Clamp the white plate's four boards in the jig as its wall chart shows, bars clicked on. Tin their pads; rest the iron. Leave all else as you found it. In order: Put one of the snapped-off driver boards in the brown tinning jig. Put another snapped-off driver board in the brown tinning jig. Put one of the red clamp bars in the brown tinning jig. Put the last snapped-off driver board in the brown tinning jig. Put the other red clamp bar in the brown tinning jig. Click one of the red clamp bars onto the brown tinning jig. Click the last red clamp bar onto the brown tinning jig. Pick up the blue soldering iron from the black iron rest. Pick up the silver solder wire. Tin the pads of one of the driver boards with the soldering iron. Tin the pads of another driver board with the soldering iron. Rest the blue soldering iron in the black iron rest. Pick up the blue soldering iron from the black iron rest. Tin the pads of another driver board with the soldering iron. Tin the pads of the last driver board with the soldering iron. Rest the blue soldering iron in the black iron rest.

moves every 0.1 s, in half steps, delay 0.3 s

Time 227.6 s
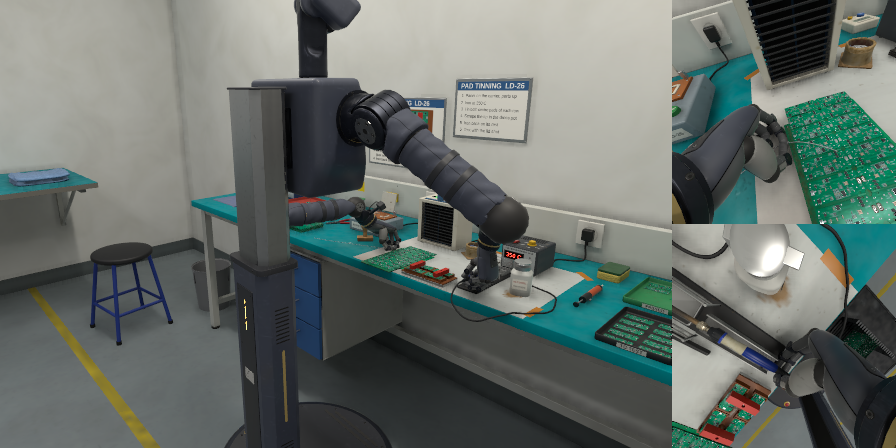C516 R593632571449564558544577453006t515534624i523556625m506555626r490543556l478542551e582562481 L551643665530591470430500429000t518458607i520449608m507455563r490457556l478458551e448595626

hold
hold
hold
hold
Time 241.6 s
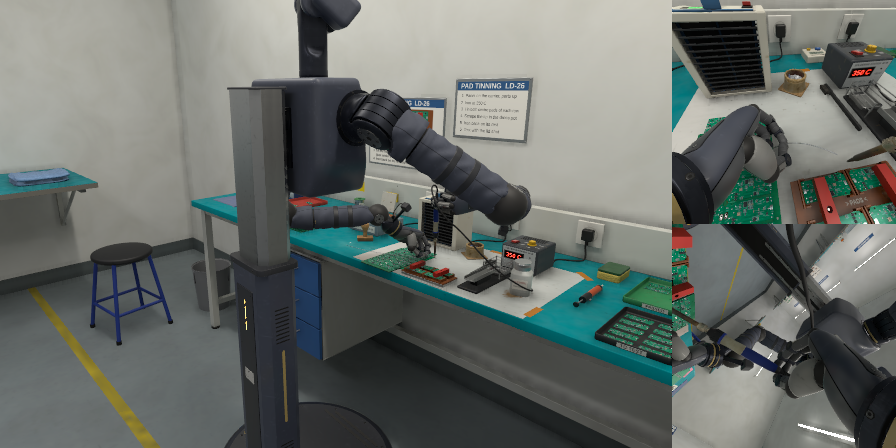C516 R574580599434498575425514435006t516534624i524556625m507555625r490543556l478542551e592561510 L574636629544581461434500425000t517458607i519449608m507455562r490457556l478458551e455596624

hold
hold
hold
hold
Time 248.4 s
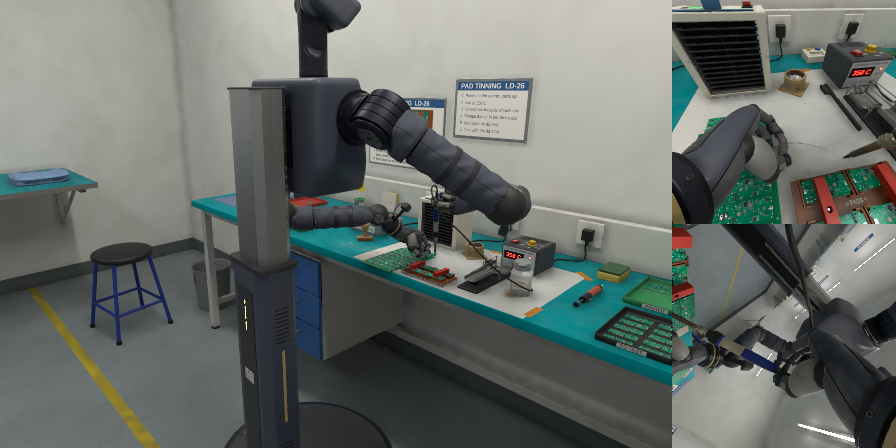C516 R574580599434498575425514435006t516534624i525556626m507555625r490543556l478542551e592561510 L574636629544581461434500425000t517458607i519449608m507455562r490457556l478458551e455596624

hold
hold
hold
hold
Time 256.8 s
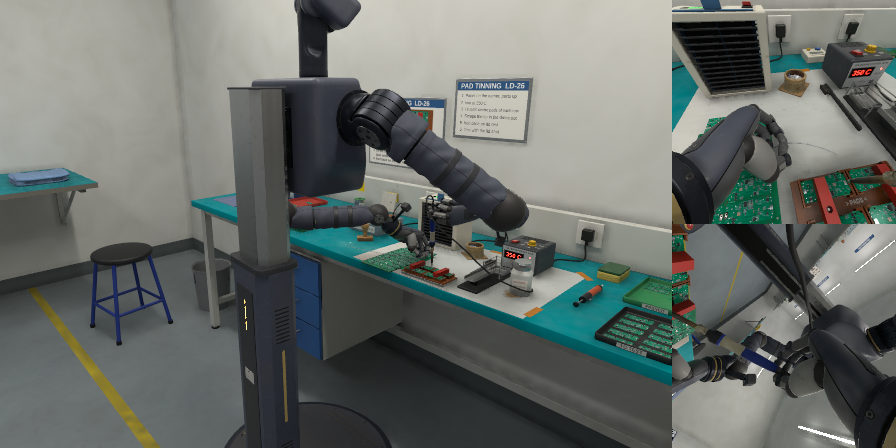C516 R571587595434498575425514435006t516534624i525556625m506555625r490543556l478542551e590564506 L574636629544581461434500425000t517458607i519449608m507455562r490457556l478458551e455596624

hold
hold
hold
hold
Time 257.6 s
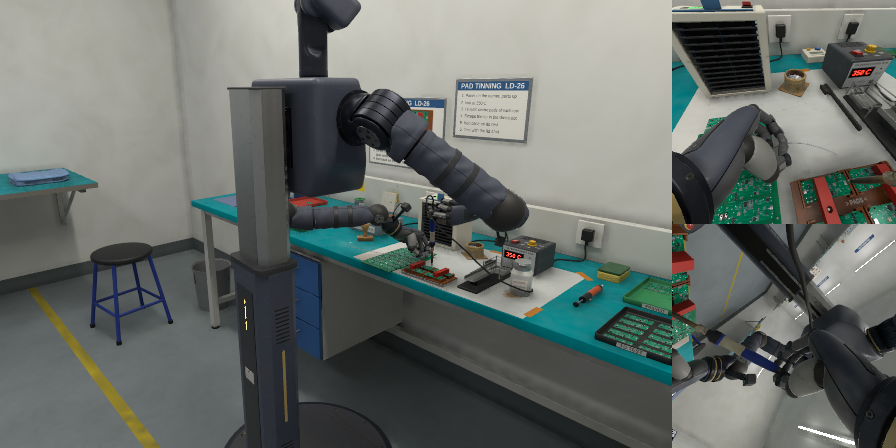C516 R571587595434498575425514435006t516534624i525556625m506555625r490543556l478542551e590564506 L574636629544581461434500425000t517458607i519449608m507455562r490457556l478458551e455596624

hold
hold
hold
hold
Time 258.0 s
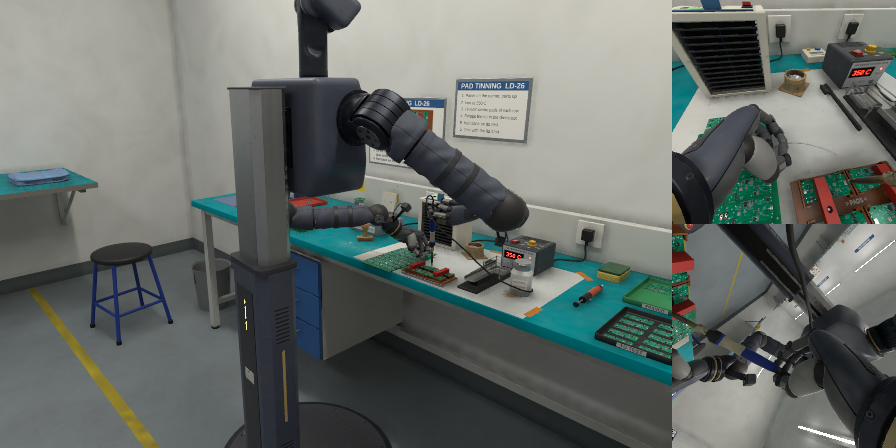C516 R571587595434498575425514435006t516534624i525556625m506555625r490543556l478542551e590564506 L574636629544581461434500425000t517458607i519449608m507455562r490457556l478458551e455596624

Ri497491497
hold
hold
hold
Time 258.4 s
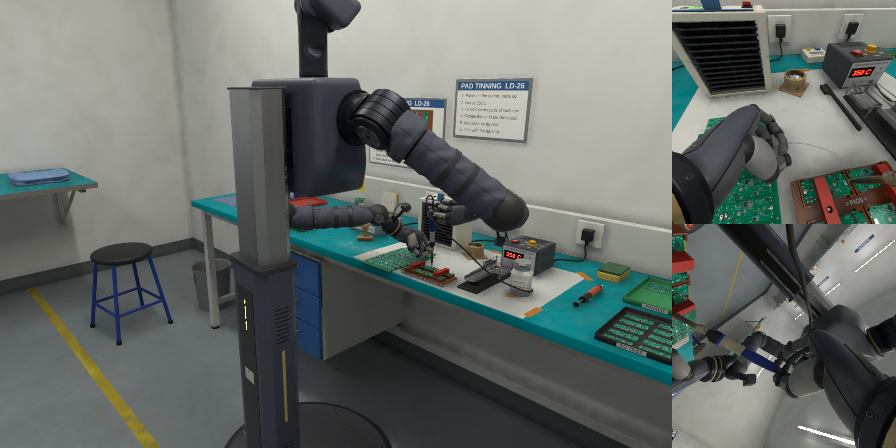C516 R571587595434498575425514435006t516534624i524556625m506555625r490543556l478542551e590564506 L574636629544581461434500425000t517458607i519449608m507455562r490457556l478458551e455596624

hold
hold
hold
hold
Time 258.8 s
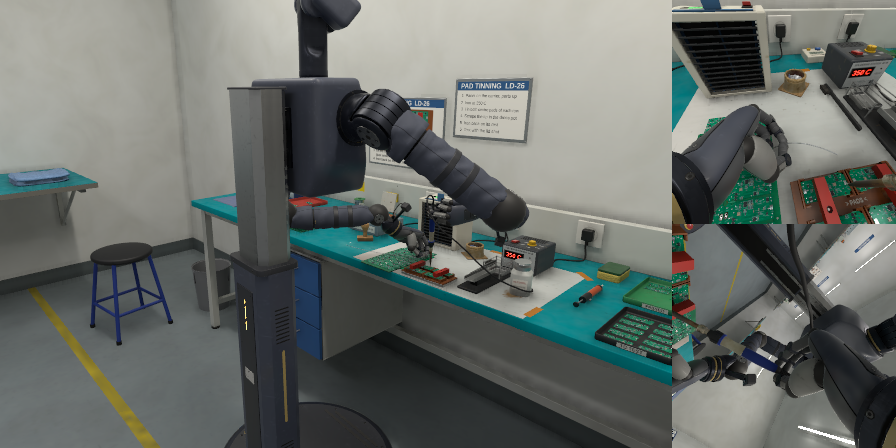C516 R571587595434498575425514435006t515534624i523556626m506555625r490543556l478542551e590564506 L574636629544581461434500425000t517458607i519449608m507455562r490457556l478458551e455596624

hold
hold
hold
hold
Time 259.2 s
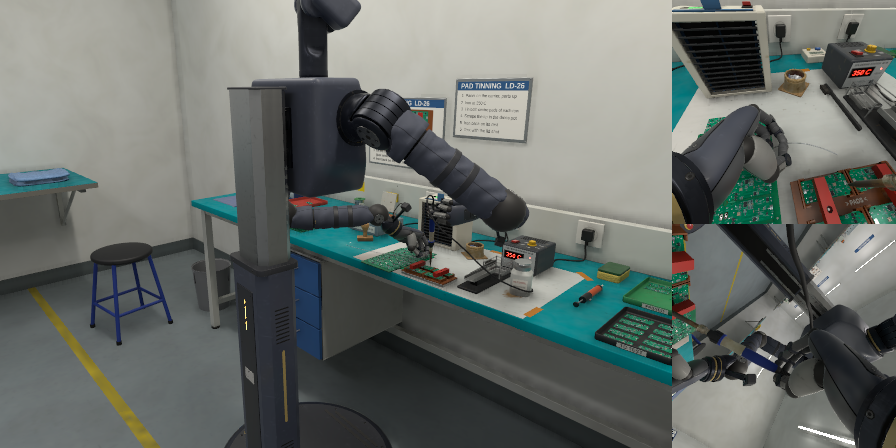C516 R571587595434498575425514435006t515534624i523556626m506555625r490543556l478542551e590564506 L574636629544581461434500425000t517458607i519449608m507455562r490457556l478458551e455596624

hold
hold
hold
hold
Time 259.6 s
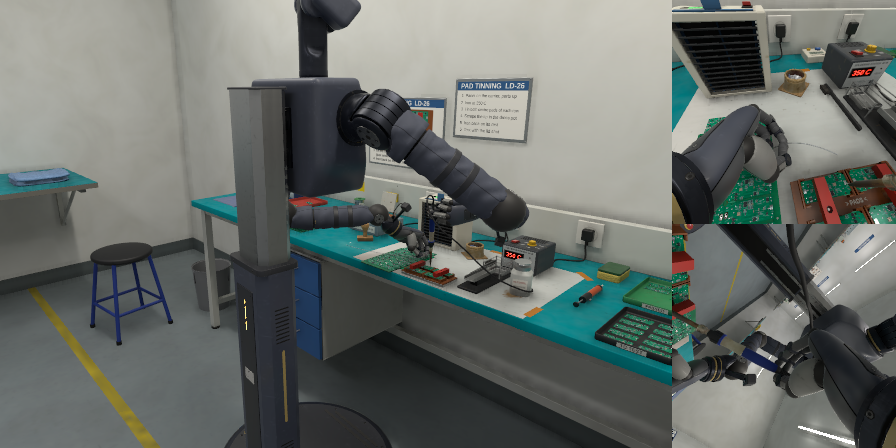C516 R571587595434498575425514435006t515534624i523556626m506555625r490543556l478542551e590564506 L574636629544581461434500425000t517458607i519449608m507455562r490457556l478458551e455596624

R503502499
R506506501
R505506503
R502506501
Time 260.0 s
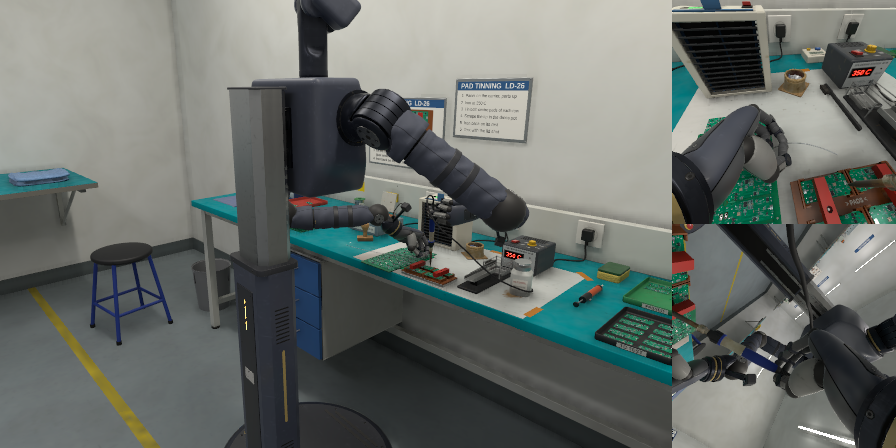C516 R571587595434498575425514435006t515534624i523556626m506555625r490543556l478542551e590564506 L574636629544581461434500425000t517458607i519449608m507455562r490457556l478458551e455596624

R500504500
Rt501513496i499491496
hold
hold
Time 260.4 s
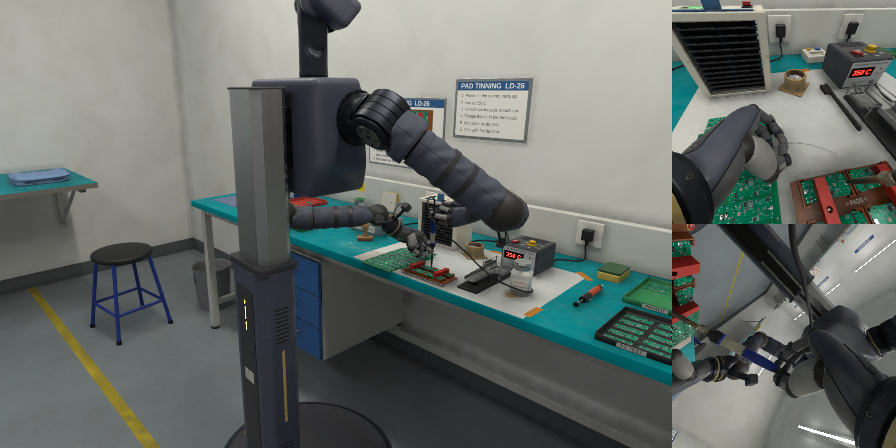C516 R572588595434498575425514435006t515534624i523556626m506555625r490543556l478542551e590564507 L574636629544581461434500425000t517458607i519449608m507455562r490457556l478458551e455596624

hold
hold
hold
hold
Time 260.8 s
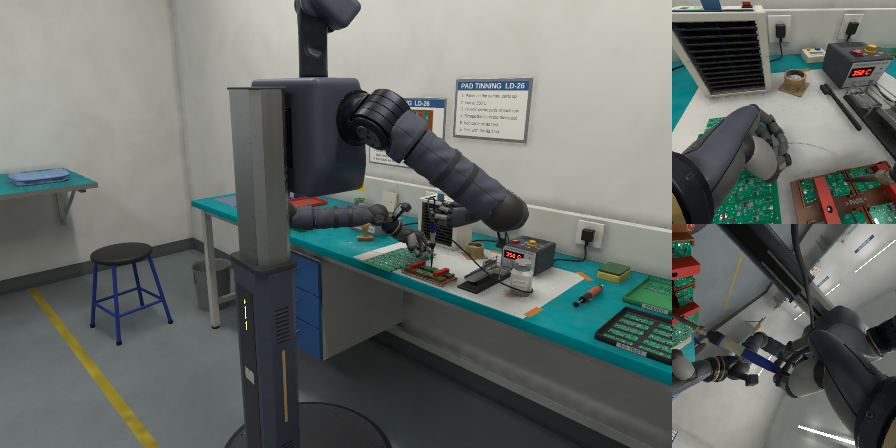C516 R572588595434498575425514435006t515534624i524556625m506555625r490543556l478542551e590564507 L574636629544581461434500425000t517458607i519449608m507455562r490457556l478458551e455596624

R498498499
R497496496
R497498496
R499502497
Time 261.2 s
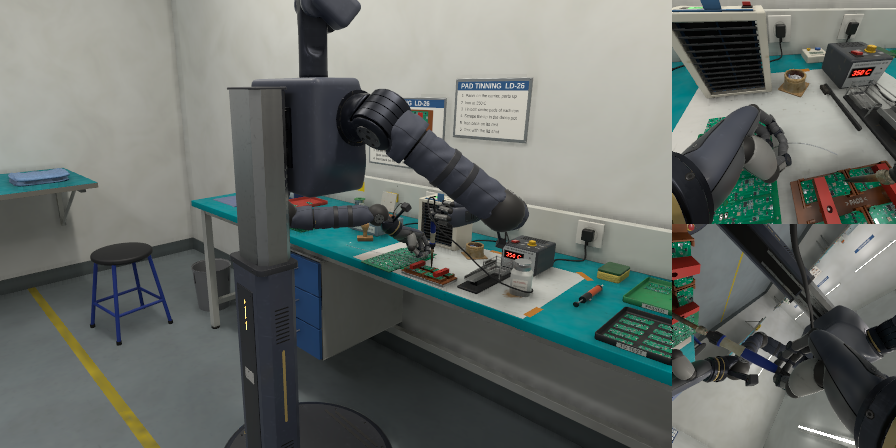C516 R572588595434498575425514435006t515534624i524556625m506555625r490543556l478542551e590564507 L574636629544581461434500425000t517458607i519449608m507455562r490457556l478458551e455596624

hold
hold
hold
hold
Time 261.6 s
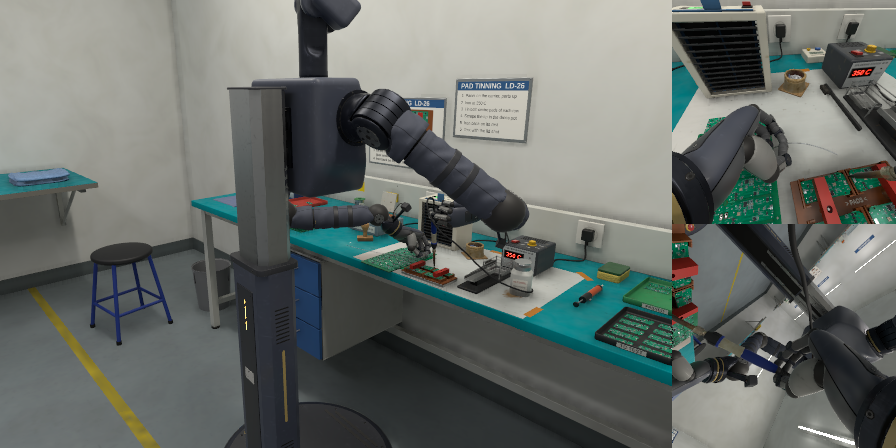C516 R571588594434498575425514435006t515534624i524555625m506555625r490543556l478542551e590564506 L574636629544581461434500425000t517458607i519449608m507455562r490457556l478458551e455596624

hold
hold
hold
R493498501
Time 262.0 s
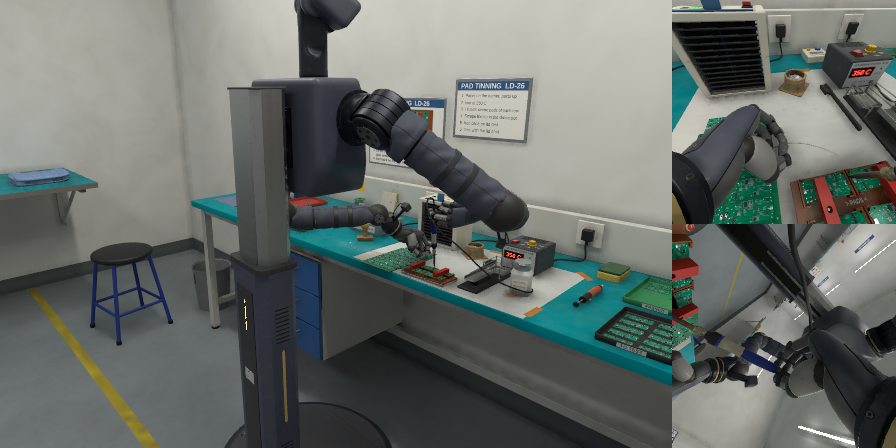C516 R571588594434498575425514435006t515534624i524555625m506555625r490543556l478542551e590564506 L574636629544581461434500425000t517458607i519449608m507455562r490457556l478458551e455596624

R487496502
R487498502
R491504500
hold
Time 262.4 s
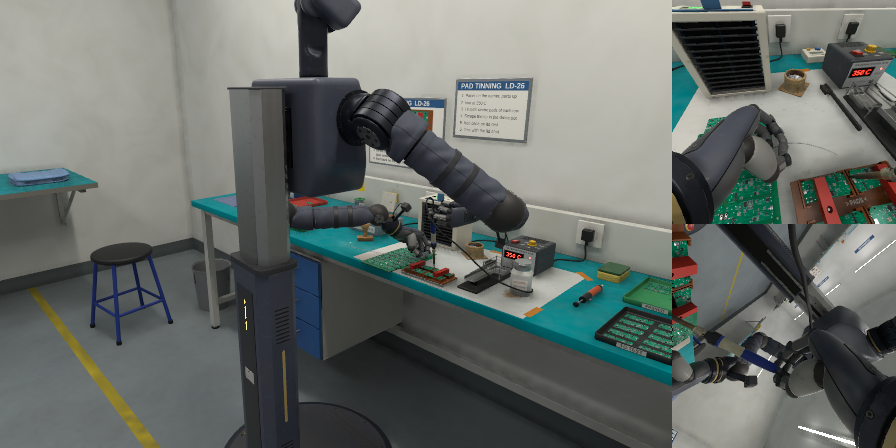C516 R570588594434498575425514435006t515534624i524555625m506555625r490543556l478542551e590564506 L574636629544581461434500425000t517458607i519449608m507455562r490457556l478458551e455596624

hold
hold
hold
hold
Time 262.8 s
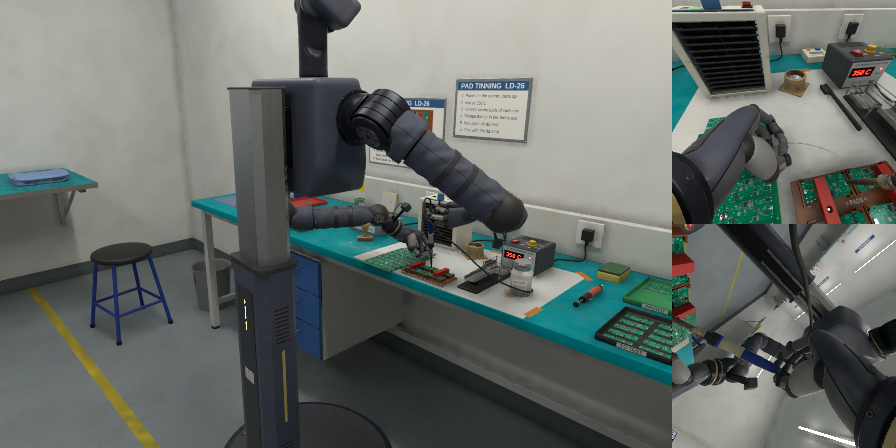C516 R569588595434498575425514435006t515534624i524555625m506555625r490543556l478542551e589564505 L574636629544581461434500425000t517458607i519449608m507455562r490457556l478458551e455596624

Rt503514495
hold
hold
hold
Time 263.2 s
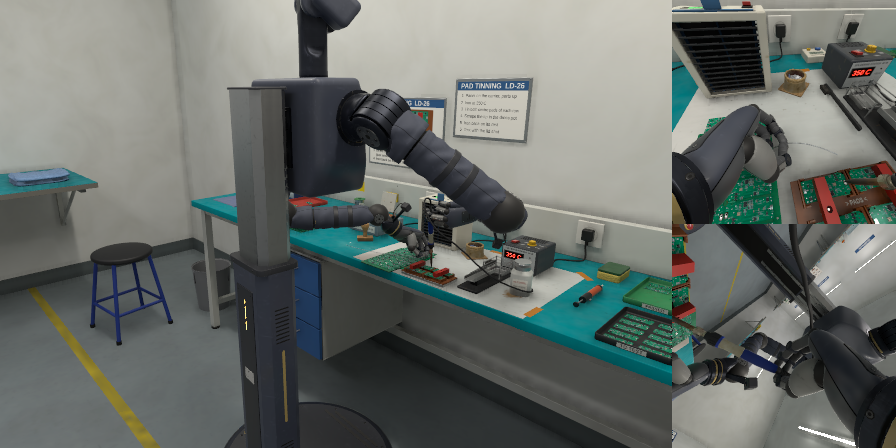C516 R569588595434498575425514435006t515534624i524555625m506555625r490543556l478542551e589564505 L574636629544581461434500425000t517458607i519449608m507455562r490457556l478458551e455596624

hold
hold
hold
hold
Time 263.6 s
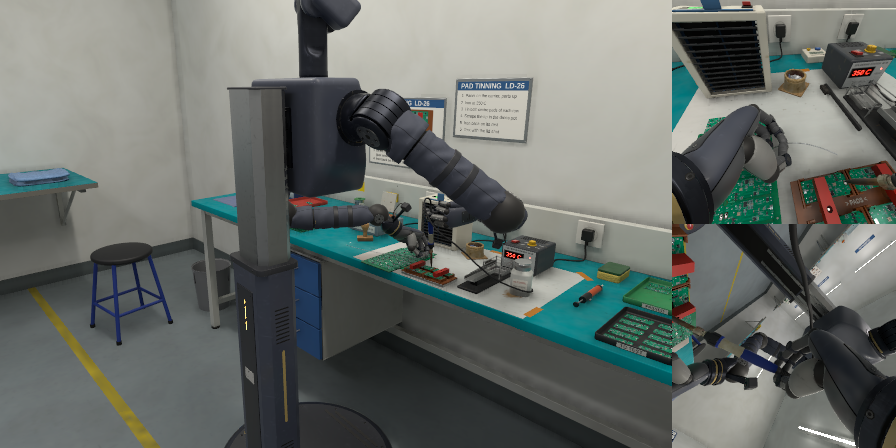C516 R569588595434498575425514435006t515534624i524555625m506555625r490543556l478542551e589564505 L574636629544581461434500425000t517458607i519449608m507455562r490457556l478458551e455596624

hold
hold
hold
hold
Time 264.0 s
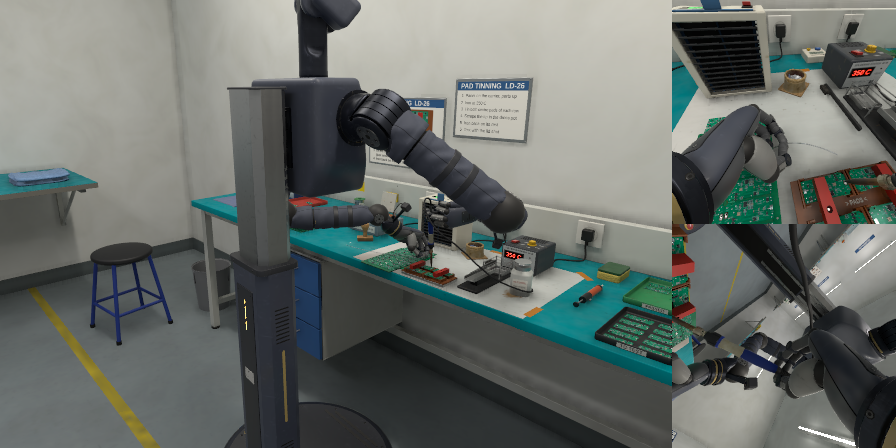C516 R569588595434498575425514435006t515534624i524555625m506555625r490543556l478542551e589564505 L574636629544581461434500425000t517458607i519449608m507455562r490457556l478458551e455596624

hold
hold
R499498502
R499490502
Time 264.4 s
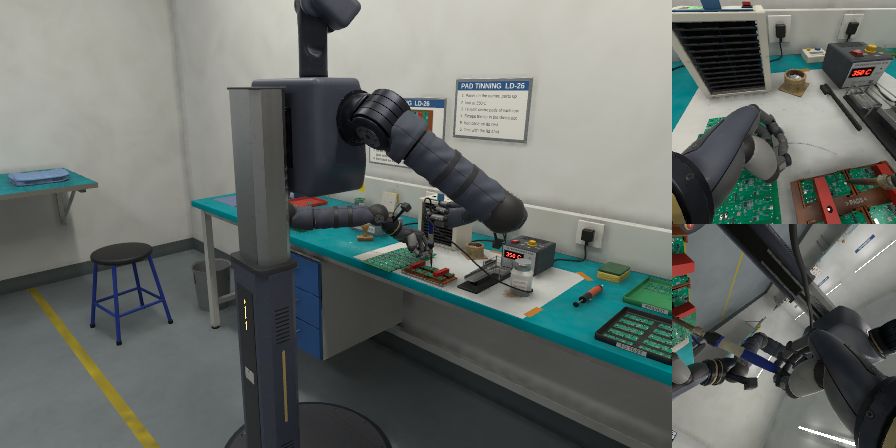C516 R569588594434498575425514435006t515534624i524555625m506555625r490543556l478542551e589564505 L574636629544581461434500425000t517458607i519449608m507455562r490457556l478458551e455596624

R500480504
R501478516
R501480528
R503486533
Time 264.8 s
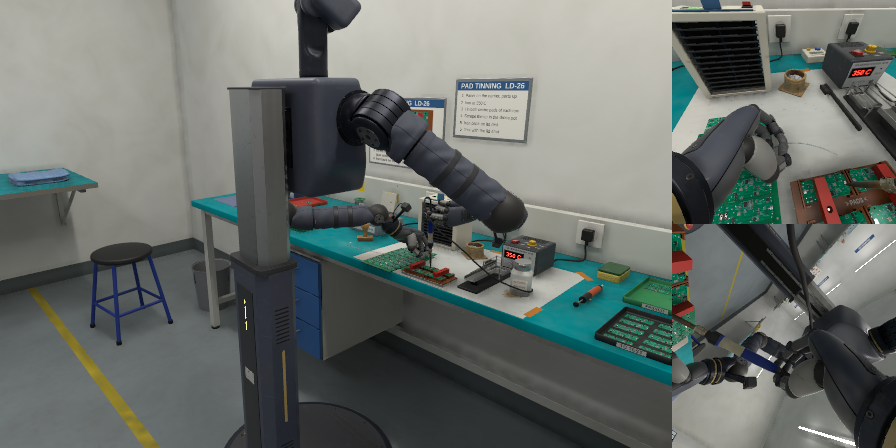C516 R569587595434498575425514435006t515534624i524555625m506555625r490543556l478542551e590564505 L574636629544581461434500425000t517458607i519449608m507455562r490457556l478458551e455596624

R502492530
R500496518
hold
hold
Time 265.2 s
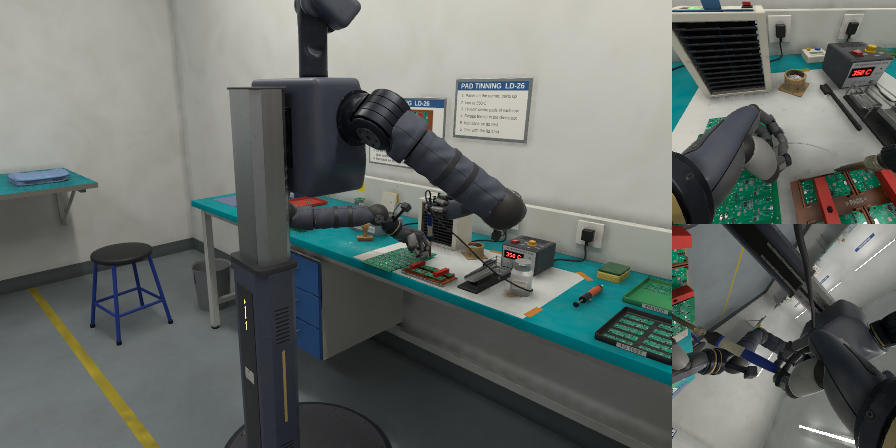C516 R569584600434498575425514435006t515534624i524555625m506555625r490543556l478542551e591564509 L574636629544581461434500425000t517458607i519449608m507455562r490457556l478458551e455596624

hold
hold
hold
hold
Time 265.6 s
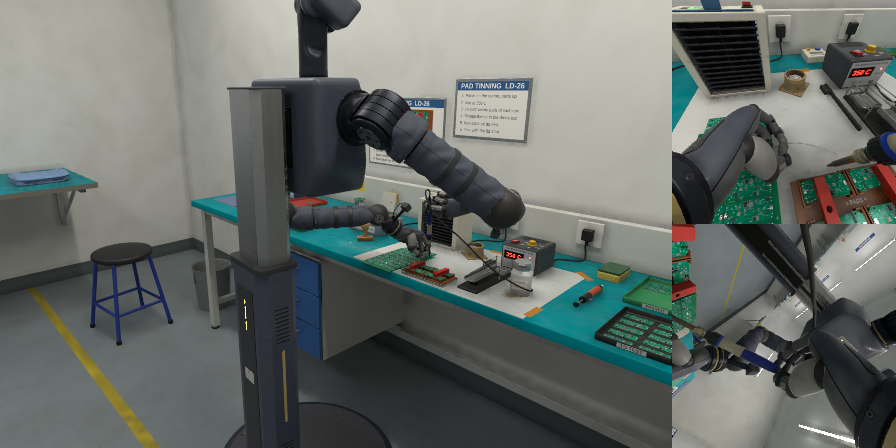C516 R569583602434498575425514435006t515534624i524555625m506555625r490543556l478542551e591564511 L574636629544581461434500425000t517458607i519449608m507455562r490457556l478458551e455596624

R525498500
R544498498
R534498500
Rt502516495m500493497
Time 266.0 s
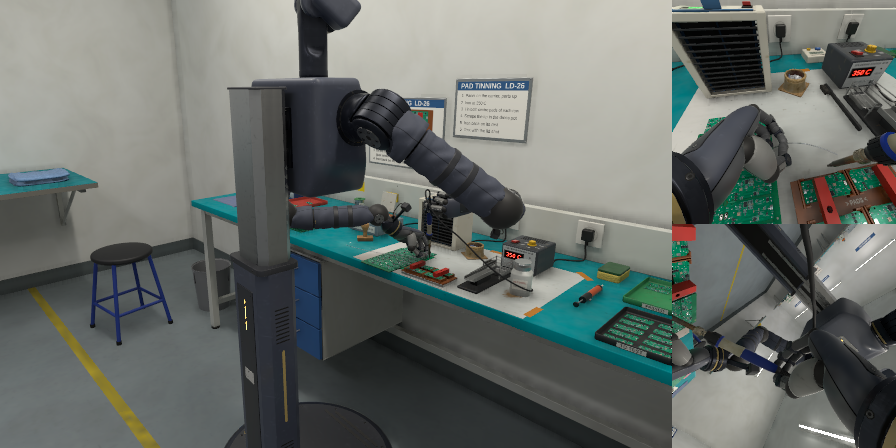C516 R570583602434498575425514435006t515534624i524555625m506555625r490543556l478542551e591564511 L574636629544581461434500425000t517458607i519449608m507455562r490457556l478458551e455596624

R500498500t502514496m500494497
Ri498492497
hold
hold
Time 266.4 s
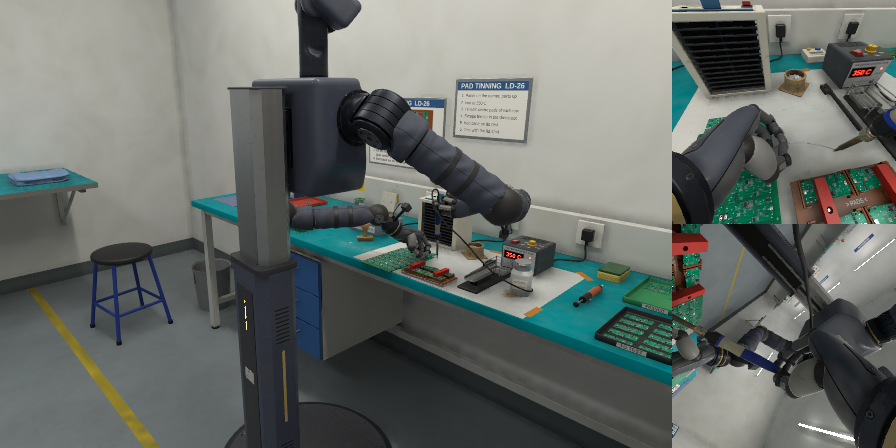C516 R576583602434498575425514435006t515534624i524556625m506554625r490543556l478542551e592562514 L574636629544581461434500425000t517458607i519449608m507455562r490457556l478458551e455596624

hold
hold
R491500500
R482500500
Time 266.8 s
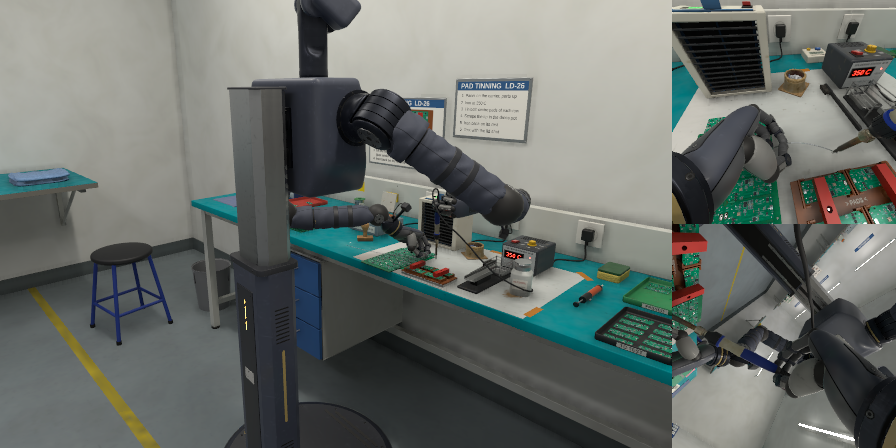C516 R576583602434498575425514435006t516534624i524556625m506554625r490543556l478542551e592562514 L574636629544581461434500425000t517458607i519449608m507455562r490457556l478458551e455596624

R476500494
R476500485
R489500469
R502502458
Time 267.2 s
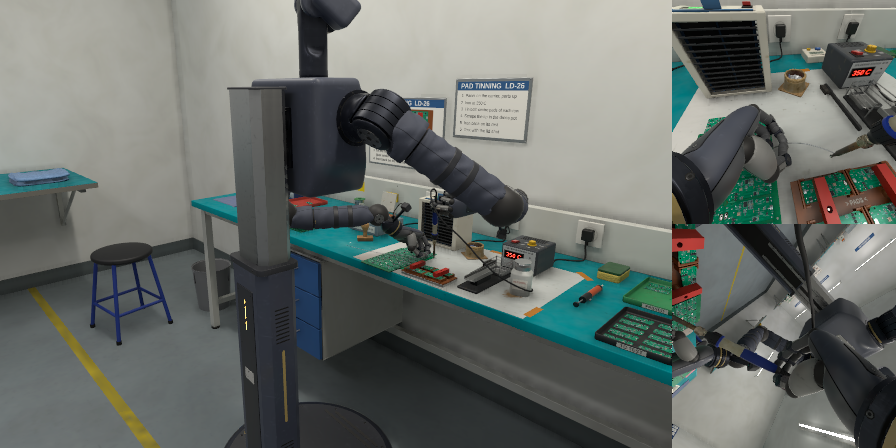C516 R573583601434498575425514435006t515534624i524555625m506554625r490543556l478542551e591563513 L574636629544581461434500425000t517458607i519449608m507455562r490457556l478458551e455596624

R508504459
R508510468
R505516482
R500518496
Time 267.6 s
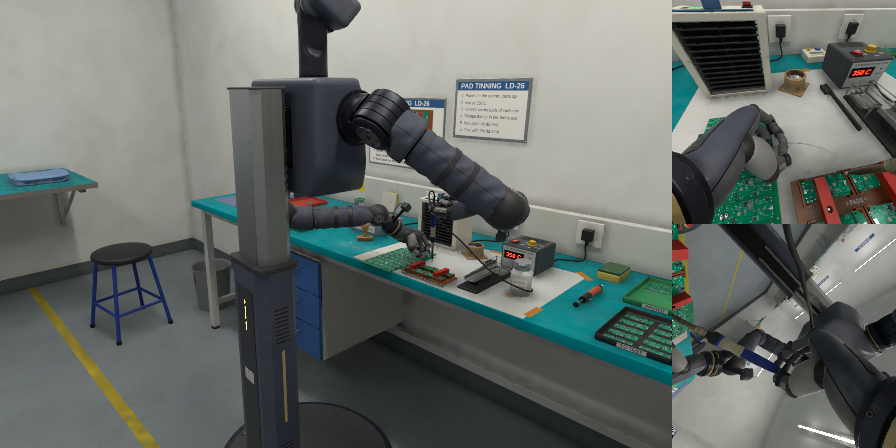C516 R572584595435498576425514435006t516534624i524556625m506554625r490543556l478542551e591563506 L574636629544581461434500425000t517458607i519449608m507455562r490457556l478458551e455596624

R498512499
hold
R500500500
hold
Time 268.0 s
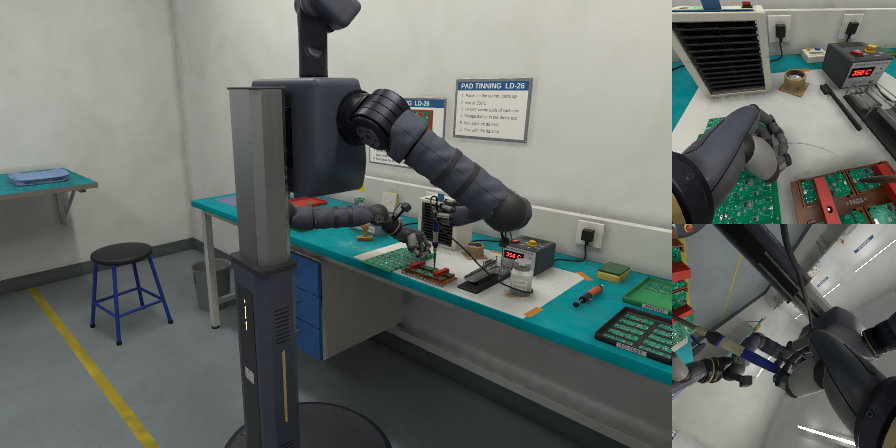C516 R572587591434498575425514435006t516534624i524556625m506554625r490543556l478542551e590563503 L574636629544581461434500425000t517458607i519449608m507455562r490457556l478458551e455596624

hold
hold
hold
hold
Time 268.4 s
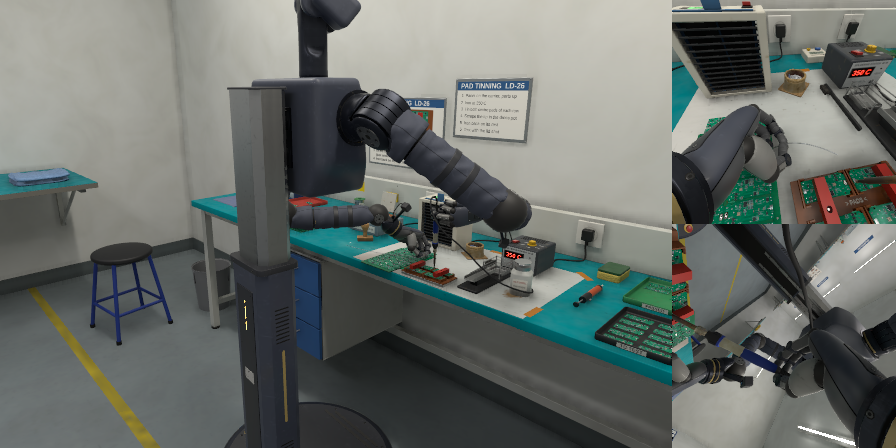C516 R572587591434498575425514435006t516534624i524556625m506554625r490543556l478542551e590563503 L574636629544581461434500425000t517458607i519449608m507455562r490457556l478458551e455596624

hold
hold
hold
hold
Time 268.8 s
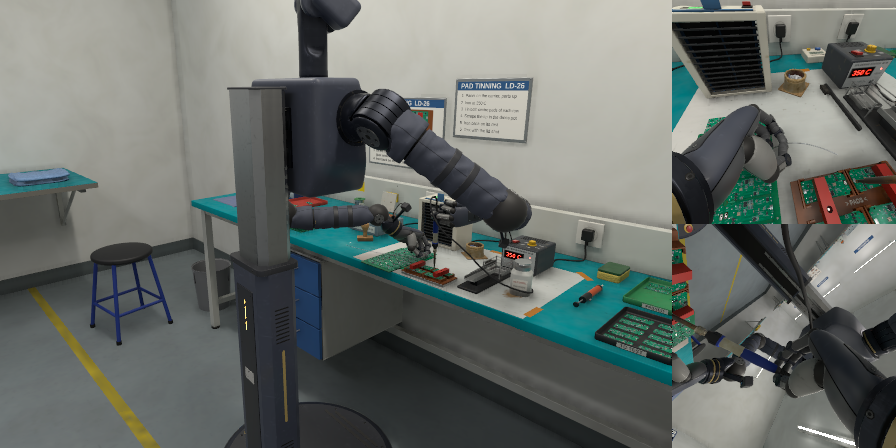C516 R572587591434498575425514435006t516534624i524556625m506554625r490543556l478542551e590563503 L574636629544581461434500425000t517458607i519449608m507455562r490457556l478458551e455596624

hold
hold
hold
hold
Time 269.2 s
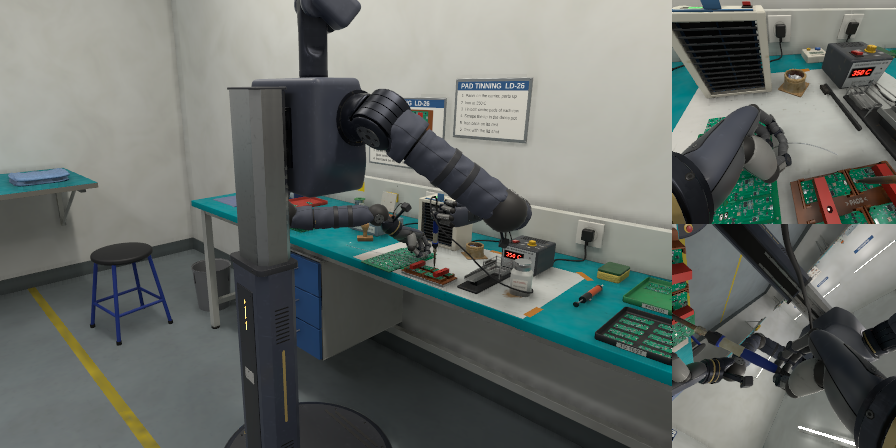C516 R572587591434498575425514435006t516534624i524556625m506554625r490543556l478542551e590563503 L574636629544581461434500425000t517458607i519449608m507455562r490457556l478458551e455596624

hold
hold
hold
hold
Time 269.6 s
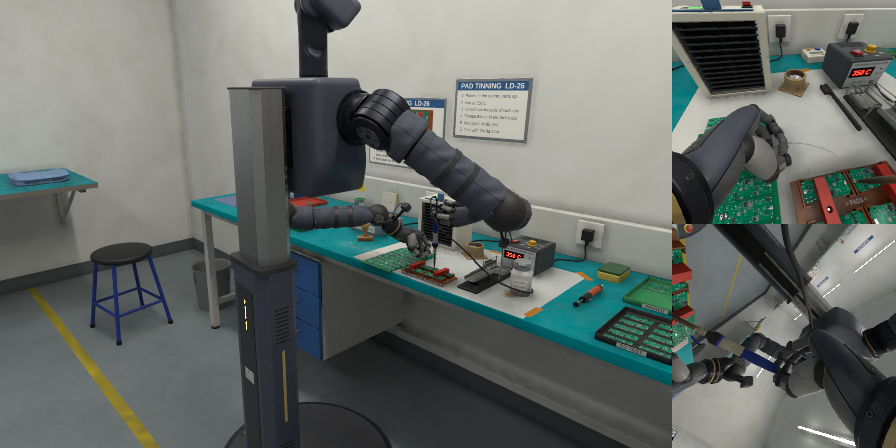C516 R572587591434498575425514435006t516534624i524556625m506554625r490543556l478542551e590563503 L574636629544581461434500425000t517458607i519449608m507455562r490457556l478458551e455596624

Rt502515495i498493498
hold
hold
hold
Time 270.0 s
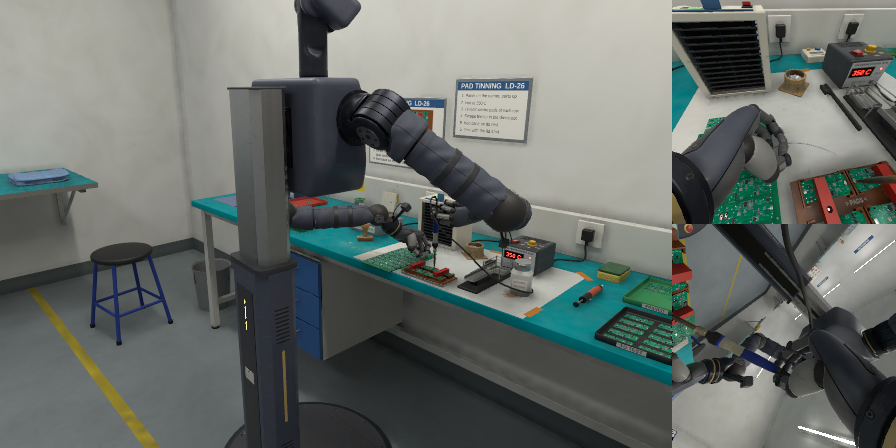C516 R572587591434498575425514435006t516534624i524556625m506554625r490543556l478542551e590563503 L574636629544581461434500425000t517458607i519449608m507455562r490457556l478458551e455596624

hold
hold
hold
hold
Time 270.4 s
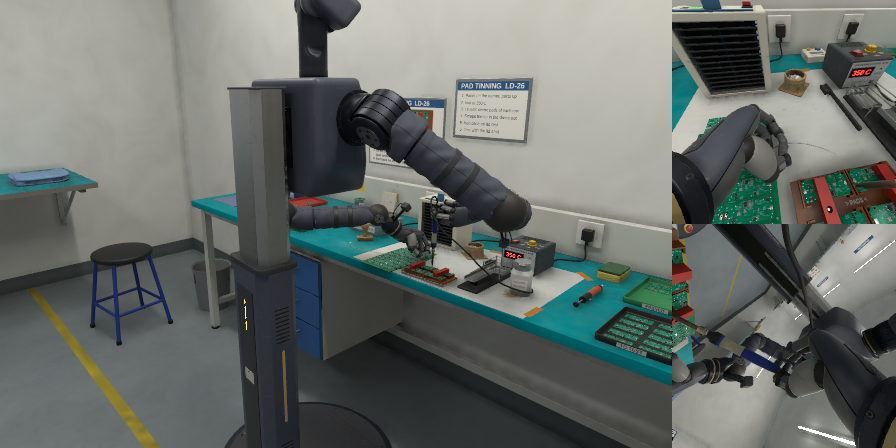C516 R572587591434498575425514435006t516534624i524556626m506554625r490543556l478542551e590563503 L574636629544581461434500425000t517458607i519449608m507455562r490457556l478458551e455596624

hold
hold
hold
R508502497
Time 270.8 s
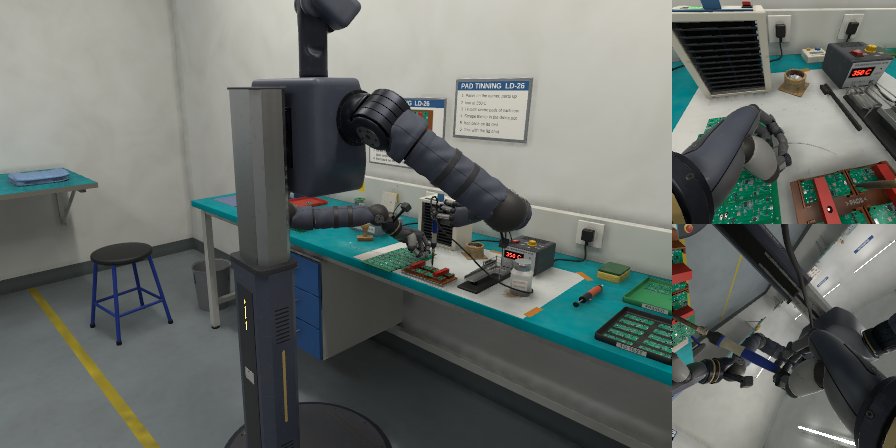C516 R572587591434498575425514435006t516534624i524556626m506554625r490543556l478542551e590563503 L574636629544581461434500425000t517458607i519449608m507455562r490457556l478458551e455596624

R515504497
R513506496
R505506498
hold
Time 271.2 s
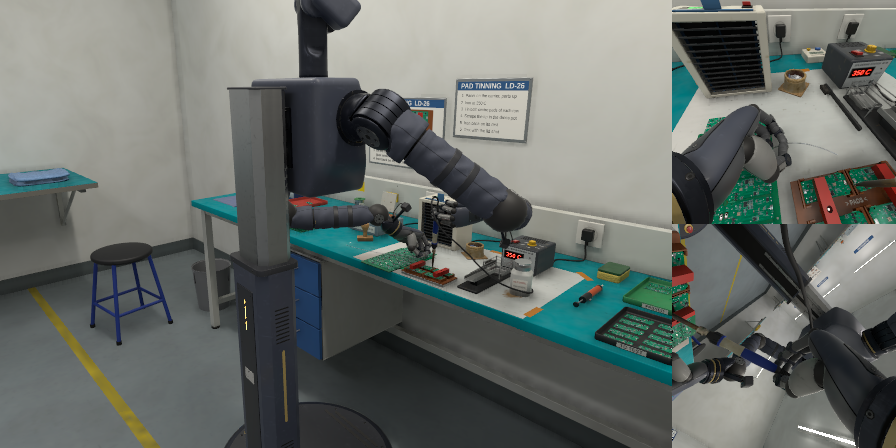C516 R574587591434498575425514435006t516534624i524556626m506554625r490543556l478542551e590563504 L574636629544581461434500425000t517458607i519449608m507455562r490457556l478458551e455596624

R500502500
hold
hold
hold
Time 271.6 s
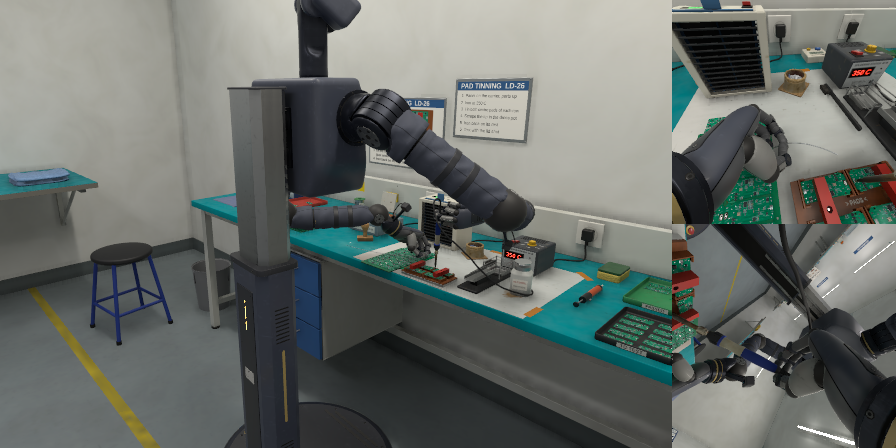C516 R575588591434498575425514435006t516534624i524556626m506554625r490543556l478542551e590563504 L574636629544581461434500425000t517458607i519449608m507455562r490457556l478458551e455596624

hold
hold
hold
hold
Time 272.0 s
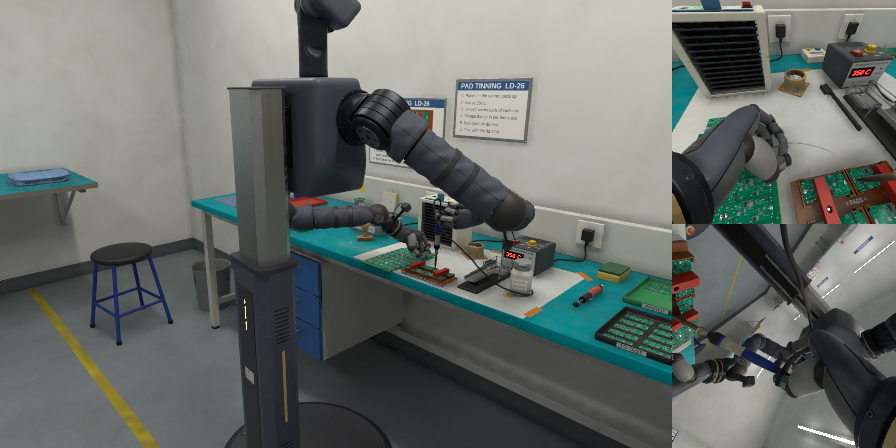C516 R575588591434498575425514435006t515534624i523556626m506554625r490543556l478542551e590563504 L574636629544581461434500425000t517458607i519449608m507455562r490457556l478458551e455596624

hold
hold
hold
hold
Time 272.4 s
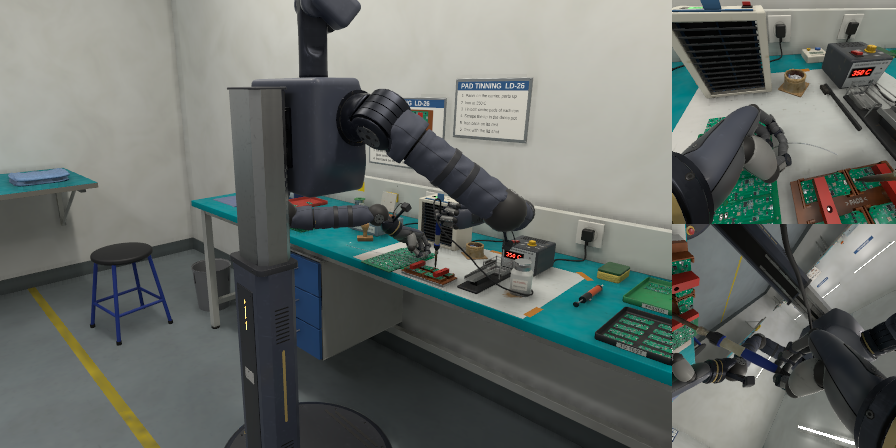C516 R575588591434498575425514435006t515534624i523556626m506554625r490543556l478542551e590563504 L574636629544581461434500425000t517458607i519449608m507455562r490457556l478458551e455596624

hold
hold
hold
hold
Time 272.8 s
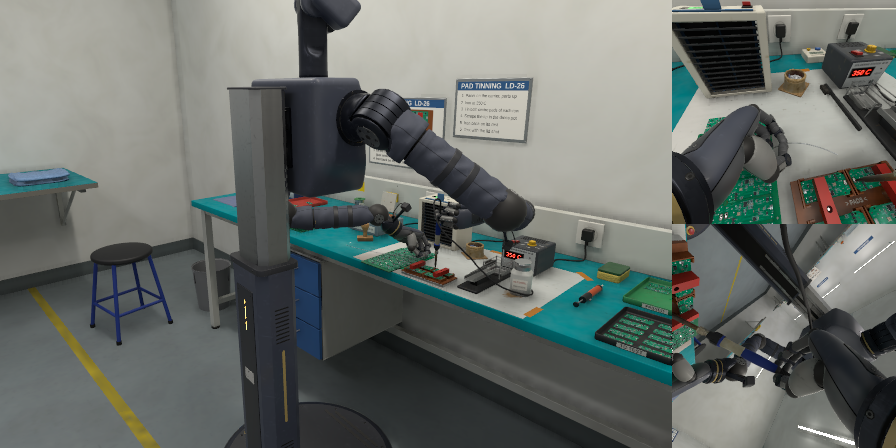C516 R575588591434498575425514435006t515534624i523556626m506554625r490543556l478542551e590563504 L574636629544581461434500425000t517458607i519449608m507455562r490457556l478458551e455596624

hold
hold
R500498500
R499488502
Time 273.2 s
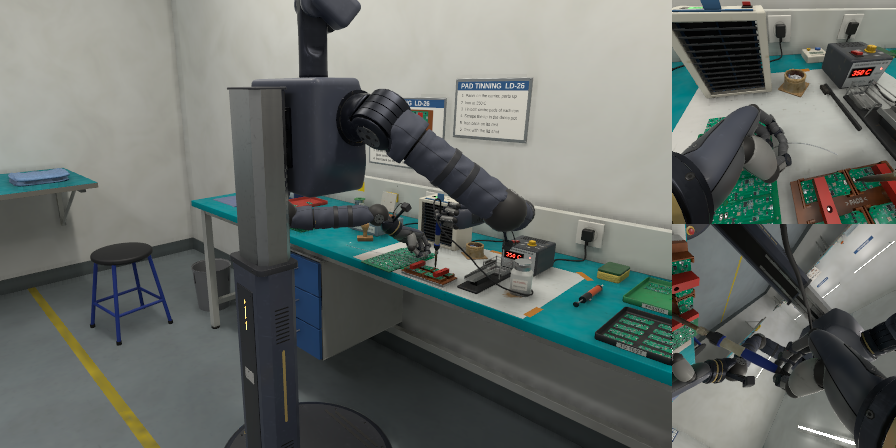C516 R575588591434498575425514435006t515534624i523556626m506554625r490543556l478542551e590563504 L574636629544581461434500425000t517458607i519449608m507455562r490457556l478458551e455596624

R498476508
R495476527
R490482545
R488488548
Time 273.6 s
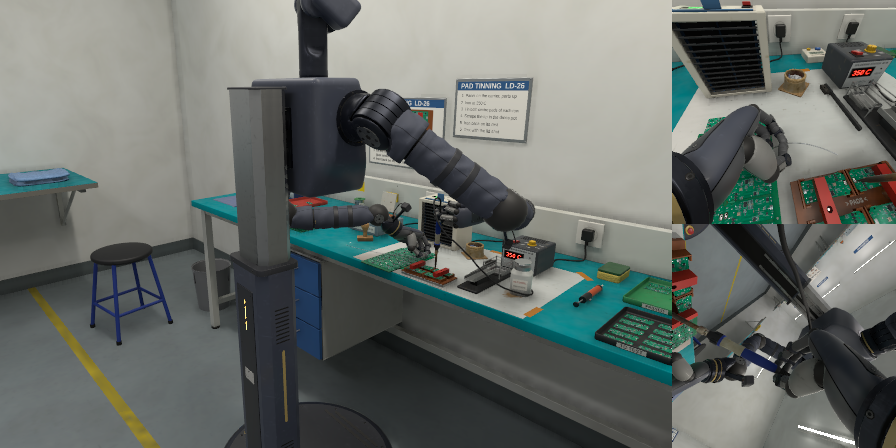C516 R575587591434498575425514435006t516534624i523556626m506554625r490543556l478542551e590563504 L574636629544581461434500425000t517458607i519449608m507455562r490457556l478458551e455596624

R490492540
R495496522
hold
hold
